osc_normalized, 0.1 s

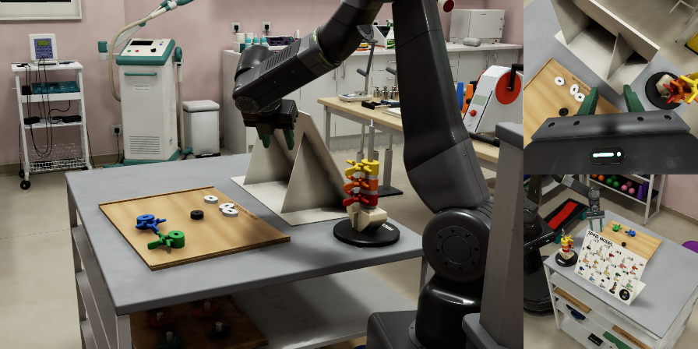R 533 247 204, 53 -27 -80, -44 -90 1, 47. Base. Camera -787 415 528, 95 -9 -29, -10 -100 0

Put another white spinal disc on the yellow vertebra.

[0.095, 0.090, -0.029, 0.004, 0.005, 0.115, 0.15, 0.000, 0.000, 0.000]
